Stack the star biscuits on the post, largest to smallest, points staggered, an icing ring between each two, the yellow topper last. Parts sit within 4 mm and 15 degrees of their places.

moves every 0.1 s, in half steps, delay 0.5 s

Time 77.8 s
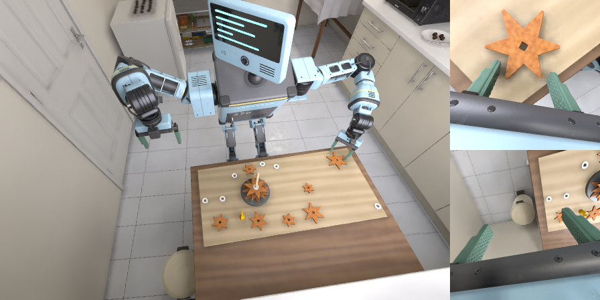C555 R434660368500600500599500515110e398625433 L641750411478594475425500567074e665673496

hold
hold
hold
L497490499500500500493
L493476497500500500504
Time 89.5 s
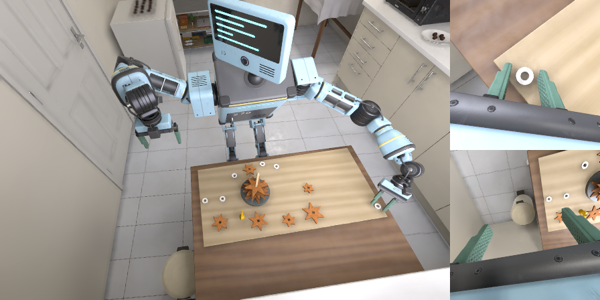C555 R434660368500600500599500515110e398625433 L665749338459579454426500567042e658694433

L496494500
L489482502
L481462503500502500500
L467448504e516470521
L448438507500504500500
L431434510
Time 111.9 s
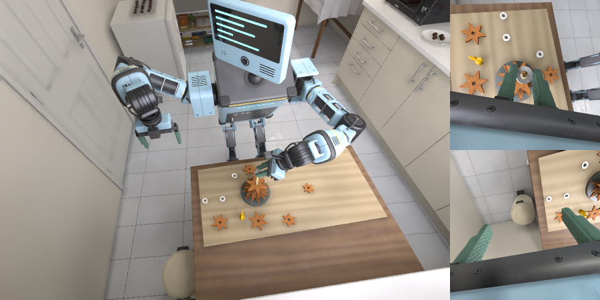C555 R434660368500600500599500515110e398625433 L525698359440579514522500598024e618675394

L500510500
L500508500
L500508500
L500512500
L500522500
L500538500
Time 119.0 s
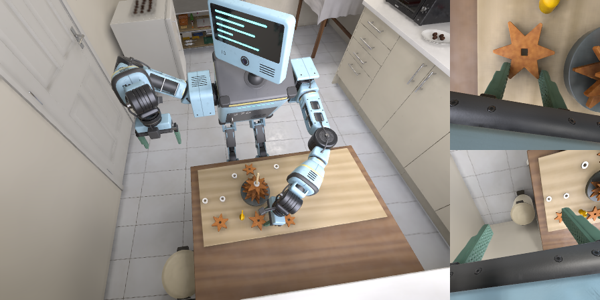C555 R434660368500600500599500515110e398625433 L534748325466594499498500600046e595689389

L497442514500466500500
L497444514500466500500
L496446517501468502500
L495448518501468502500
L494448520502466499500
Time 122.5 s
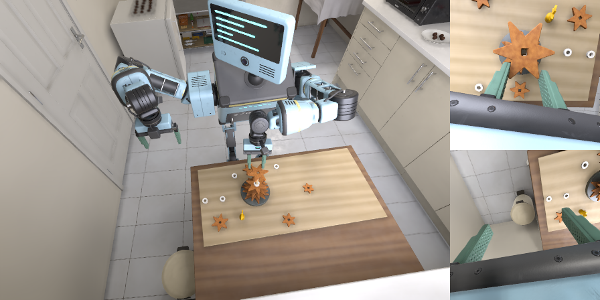C555 R434660368500600500599500515110e398625433 L524701366499594466400500504046e600643396

L500534500
L500550500
L500564500
L501570502
L501562502e494528490
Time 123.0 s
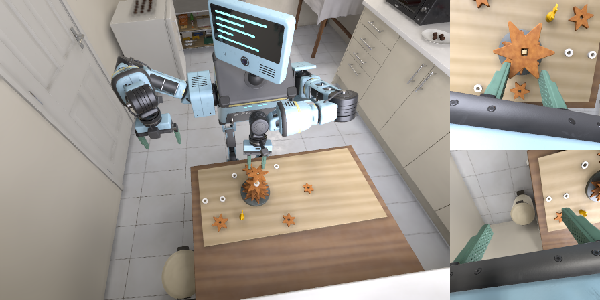C555 R434660368500600500599500515110e398625433 L524703366499594466400500503046e600644396

L500548500e496520493
L498526501e498510497
L501512502
L501504502
hold
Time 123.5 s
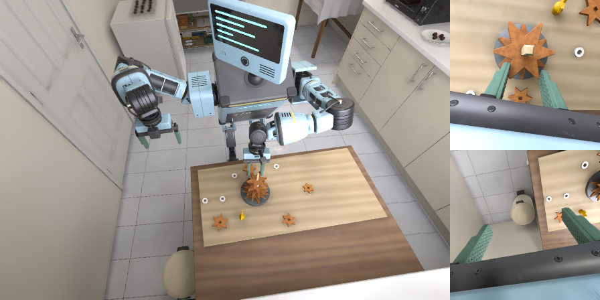C555 R434660368500600500599500515110e398625433 L524719366499594466400500504046e599651393

hold
L500500500500500500513
hold
hold
L500500500
hold
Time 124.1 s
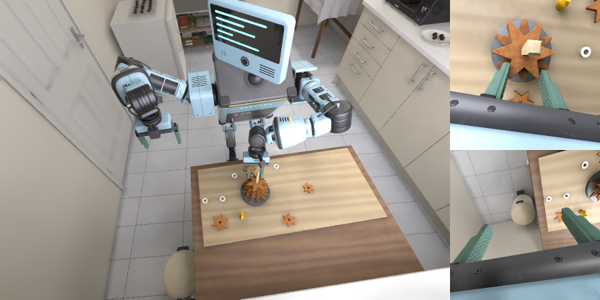C555 R434660368500600500599500515110e398625433 L524724366499594465400500504046e598654392

hold
L500492507
L499482517
L499470532500502500500
L492466540498506501500
L463486542494516501500
L433516537488524500483
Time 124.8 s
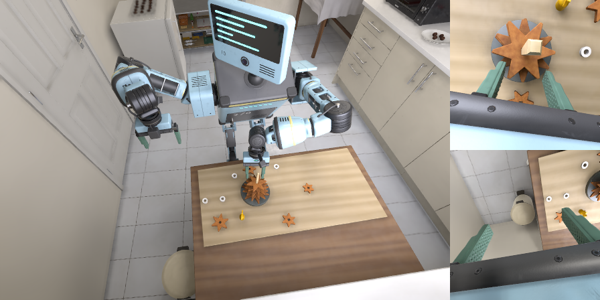C555 R434660368500600500599500515110e398625433 L524725366499594465400500504059e598654392

L424542529488530500500e434514489
L432556519488530503500
L445568513487530506500
L455574512489530505500
L469568507490526504500
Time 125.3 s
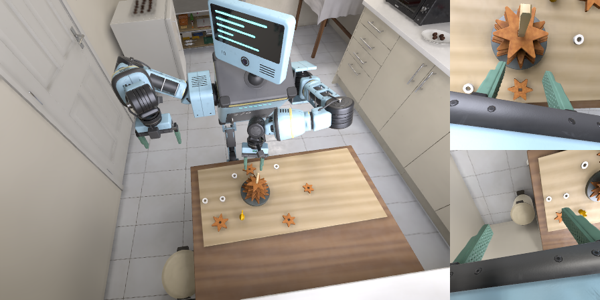C555 R434660368500600500599500515110e398625433 L520719375496593463400500510059e597650393

L480556506493518504500e487532494
L490536504495510503500
L497520502497506502500
hold
hold
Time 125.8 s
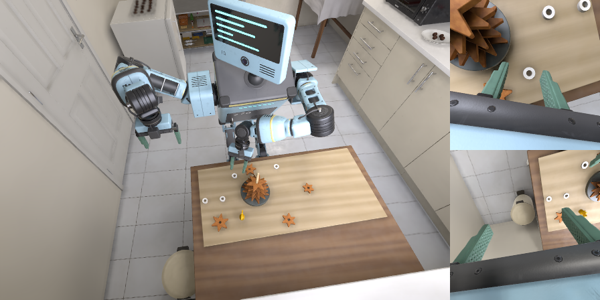C555 R434660368500600500599500515110e398625433 L503734380483588456407501537044e582659390

L500500500
hold
L500502500
L499512498
L496522498
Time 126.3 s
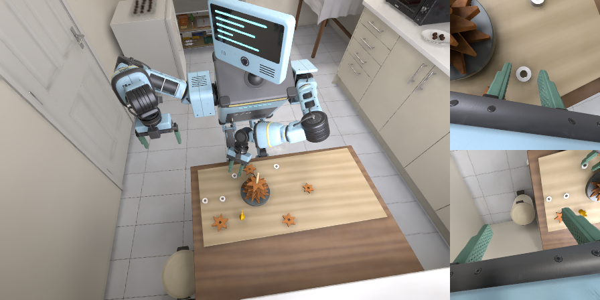C555 R434660368500600500599500515110e398625433 L500743381476585454411500546042e580664389

L497524499
L499522498
L499518498
L500512500
L500506500
hold
L500504500502500499500
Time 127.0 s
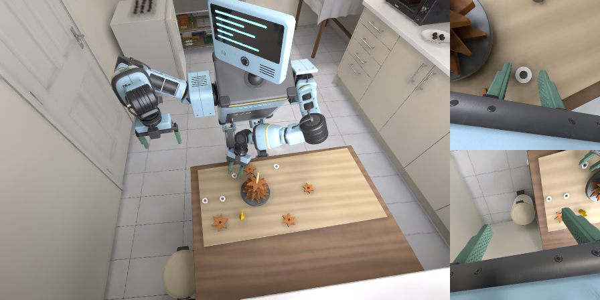C555 R434660368500600500599500515110e398625433 L499747381476586454411500546042e579667388

L500504500502500499481
hold
hold
hold
hold
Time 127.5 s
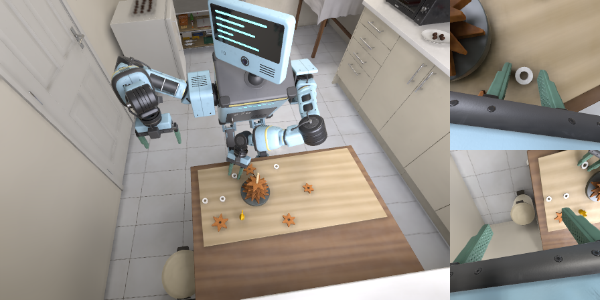C555 R434660368500600500599500515110e398625433 L499750380476585454411500546042e579669388

hold
L502494499
L503480498e506482501
L502458496500504500500e509464504
Re500498500 L504440495500510500500e522454505
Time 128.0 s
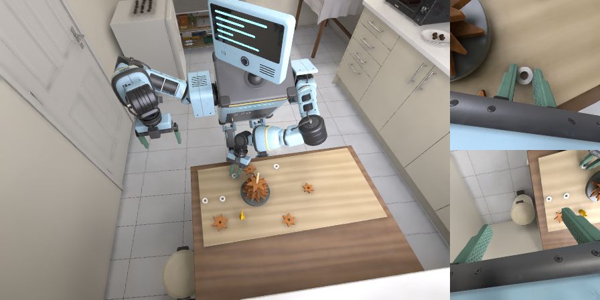C555 R434660368500600500599500515110e398625433 L499750381476586454411500546025e579669388

L508424490500514500500e536446508
L513412487500518500500e548440512
L515406483500522500500e556438517
L519408481502522499500e559446519
L524410478500522500500e559454522
L528412473500522500500e562464523
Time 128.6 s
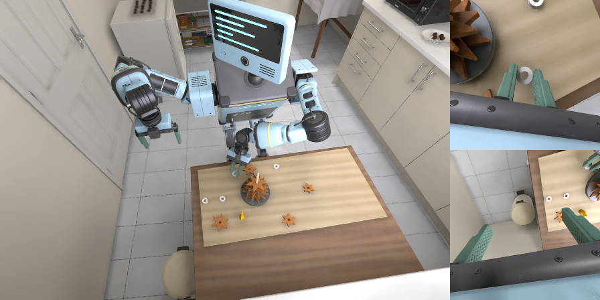C555 R434660368500600500599500515110e398625433 L500739380474586455414500550025e584659390

L532416468501524502500e564474523
L538420462501524502500e563486522
L546434457500522500500
L553450453500520500500
L553476453500518500500
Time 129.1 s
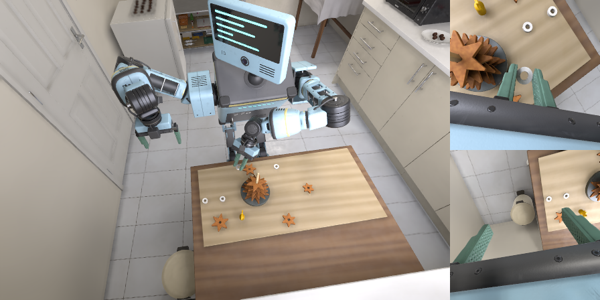C555 R434660368500600500599500515110e398625433 L506714375466586461426501567025e600646395

L546500460500514500500
L530510472500508500500
L517512482500504500500
L507510493499502498500
L502508499
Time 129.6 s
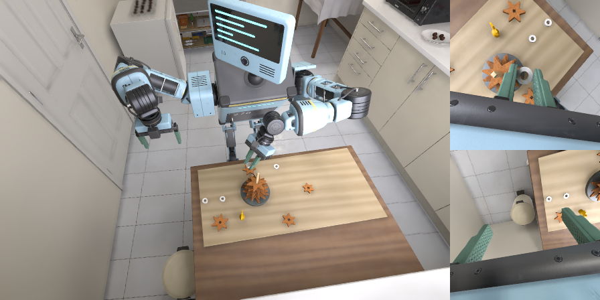C555 R434660368500600500599500515110e398625433 L518695363458585469441500581025e616646400

hold
L500502500
hold
hold
L498506501
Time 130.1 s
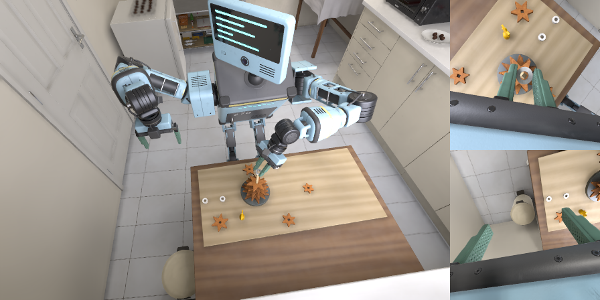C555 R434660368500600500599500515110e398625433 L524698358457586472446500584025e620650400

L497512502
L499512503
L501510502
L500508500
L500508500
L500512500
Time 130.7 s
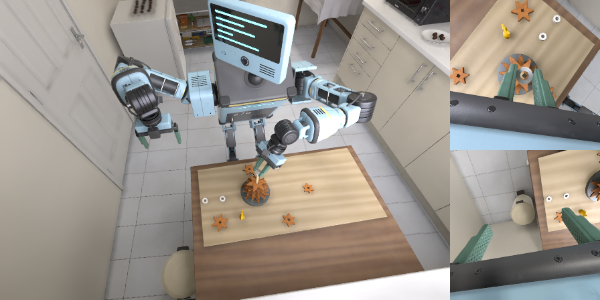C555 R434660368500600500599500515110e398625433 L524700358457586472446501584025e620651399

L500518500
L500530500
L500544500e499518494
L500560500e500524493
L500564500e500526493
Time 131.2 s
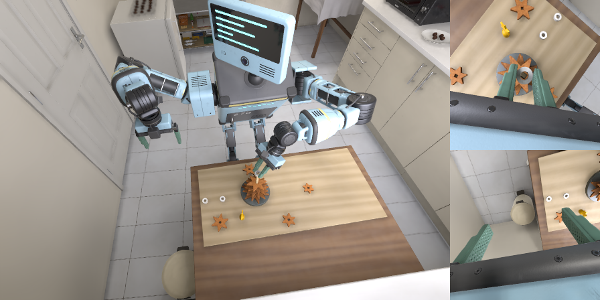C555 R434660368500600500599500515110e398625433 L524702358457586472446501584025e620652399

L501556502
L500542500
L500526500
L500512500
hold
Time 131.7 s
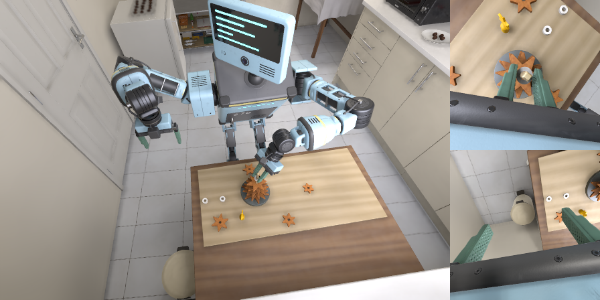C555 R434660368500600500599500515110e398625433 L524714358457586472446501584025e620656398

hold
L500502500502500499513
hold
hold
hold
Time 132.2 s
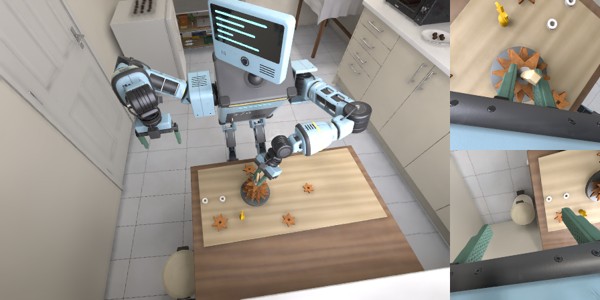C555 R434660368500600500599500515110e398625433 L524722358457586471446501584025e619661397

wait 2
L507494503
L515484509
L526470512
L538458512500496500500
L552450489500486500500
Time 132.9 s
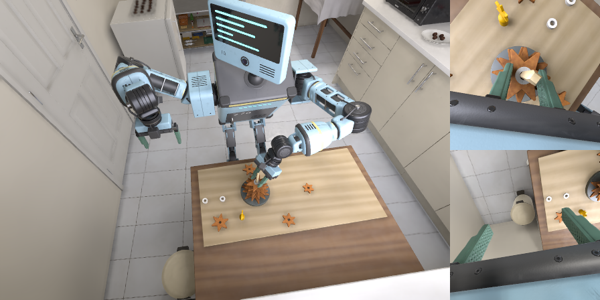C555 R434660368500600500599500515110e398625433 L524722358457586472446500584038e619661396

L562446463500476500500e535470530
L568452446502472499500e525472525
L569456438502470499500
L568464436500468500500
L569472433500468500500
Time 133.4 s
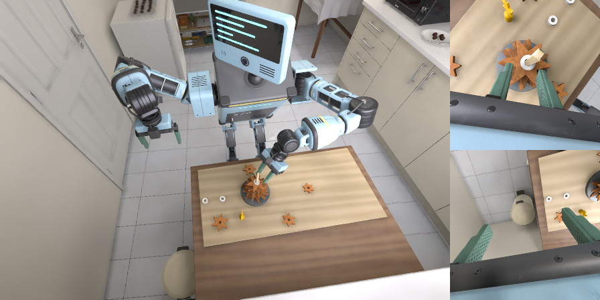C555 R434660368500600500599500515110e398625433 L533713359459586470442501581038e627657402

L571480432501470497500
L569490433501472497500
L559502447500478500500
L545512462500484500500e504502502
L528514477499490498500
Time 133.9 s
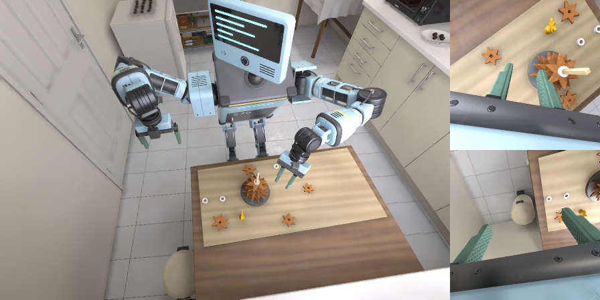C555 R434660368500600500599500515110e398625433 L550702345468586461423500563038e632652406

L512510490
L504506495500498500500
hold
L500500500
hold
